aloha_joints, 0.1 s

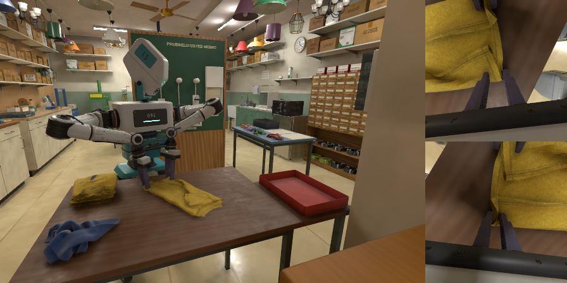R joints 95 43 -114 137 -106 66 -2, 297 -119 815, 5 13 -99, 99 14 7, 18. L joints 104 16 -119 131 76 -58 35, 278 29 816, 7 -12 -99, -99 -14 -6, 31. Torso joints 323. Base. Camera 1298 -510 1306, -74 63 -24, 64 76 0
[1.816, 0.285, -2.072, 2.295, 1.330, -1.019, 0.603, 0.24, 1.661, 0.755, -1.986, 2.388, -1.855, 1.155, -0.038, 0.14, 0.323, 0.000, 0.000, 0.000]

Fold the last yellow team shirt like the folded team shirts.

[1.818, 0.292, -2.072, 2.284, 1.339, -1.017, 0.584, 0.16, 1.657, 0.754, -1.987, 2.376, -1.855, 1.152, -0.048, 0.07, 0.323, 0.000, 0.000, 0.000]
